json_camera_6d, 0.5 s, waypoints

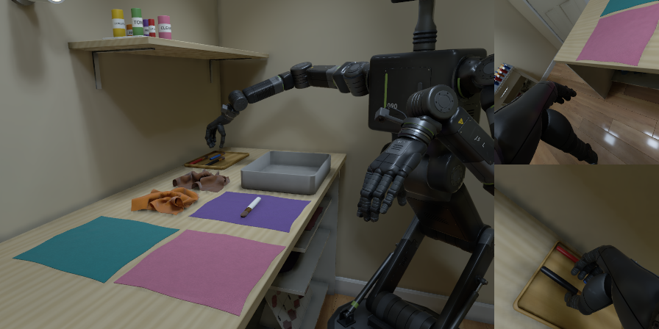R -138 -86 1608, 2 97 23, -93 -7 36, 32, tips 15 23 124, 21 70 126, 4 70 126, -12 70 121, -27 73 109. L 273 83 723, 2 97 24, 85 -14 51, 96, tips 15 12 123, 21 -106 124, 4 -106 125, -13 -107 122, -28 -104 102. Base. Camera 1191, -2 -97 -24
{"right": {"position": [-0.138, -0.086, 1.608], "rotation": [-0.363, 0.223, -0.905, -0.931, -0.068, 0.357], "gripper": 0.032, "thumb": [0.015, 0.023, 0.124], "index": [0.021, 0.070, 0.126], "middle": [0.004, 0.070, 0.126], "ring": [-0.012, 0.070, 0.121], "little": [-0.027, 0.073, 0.109]}, "left": {"position": [0.273, 0.083, 0.723], "rotation": [-0.526, -0.191, 0.828, 0.850, -0.143, 0.507], "gripper": 0.096, "thumb": [0.015, 0.012, 0.123], "index": [0.021, -0.106, 0.124], "middle": [0.004, -0.106, 0.125], "ring": [-0.013, -0.107, 0.122], "little": [-0.028, -0.104, 0.102]}, "base": [0.000, 0.000, 0.000]}

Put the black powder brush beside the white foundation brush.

{"right": {"position": [-0.150, -0.052, 1.651], "rotation": [-0.364, 0.224, -0.904, -0.931, -0.071, 0.357], "gripper": 0.032, "thumb": [0.015, 0.023, 0.124], "index": [0.021, 0.070, 0.126], "middle": [0.004, 0.070, 0.126], "ring": [-0.012, 0.071, 0.121], "little": [-0.027, 0.073, 0.109]}, "left": {"position": [0.272, 0.083, 0.723], "rotation": [-0.526, -0.191, 0.828, 0.850, -0.144, 0.507], "gripper": 0.096, "thumb": [0.015, 0.012, 0.123], "index": [0.021, -0.106, 0.124], "middle": [0.004, -0.106, 0.125], "ring": [-0.013, -0.107, 0.122], "little": [-0.028, -0.104, 0.102]}, "base": [0.000, 0.000, 0.000]}
